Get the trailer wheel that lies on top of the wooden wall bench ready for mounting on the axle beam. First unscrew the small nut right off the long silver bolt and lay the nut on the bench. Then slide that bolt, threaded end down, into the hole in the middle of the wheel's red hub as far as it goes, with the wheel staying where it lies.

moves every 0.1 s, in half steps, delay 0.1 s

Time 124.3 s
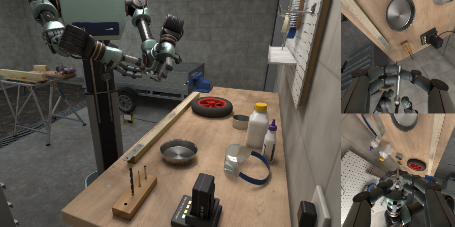C522 R472539447578548541441533574020t500481645i512518647m488518646e385516491 L487550454475581447560470426000t500511629i512494630m488493630e475543549

hold
Rt500501500i500499500
Rt500505500i500495500m500496500
R498496502498498498500
R498496502496498498500t500505500i500495500m500496500
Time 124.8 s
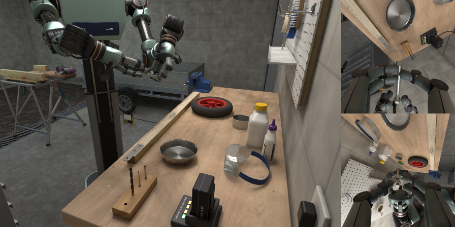C522 R473539447577548542441530575015t500483646i512516647m488517646e385516491 L487550454475581447560470426000t500511629i512494630m488493630e475543549

Rt500499500i500495500m500496500
Rt500499500i500495500m500496500
R496496504498498498500i500495500m500496500
Ri500495500m500496500
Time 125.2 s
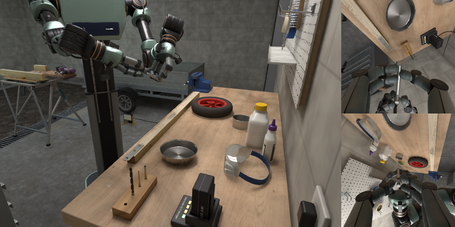C522 R473539447577548542441532574010t500484646i512510647m488512646e385516491 L487550454475581447560470426000t500511629i512494630m488493630e475543549

R496498504496498498500i500499500m500496500
R498498504492496497500m500496501
R498498504484492493500m500495500
R498496504457474477500t500503499i500497499m500499499
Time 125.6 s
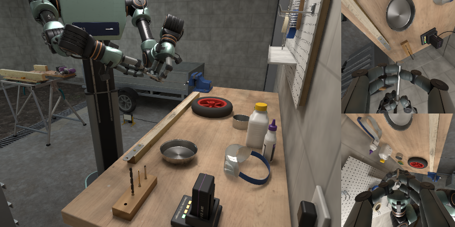C522 R473539447577548542439537570007t500484646i512509647m488508647e385516491 L487550454475581447560470426000t500511629i512494630m488494630e475543549

R498498504430456461500t500506498i500494498m500497498
R496496504417448455500t500509497i500492497m500495497
R496498504413446452500t500509496i500492497m500494497
R496498504413446454500t500509496m500494497
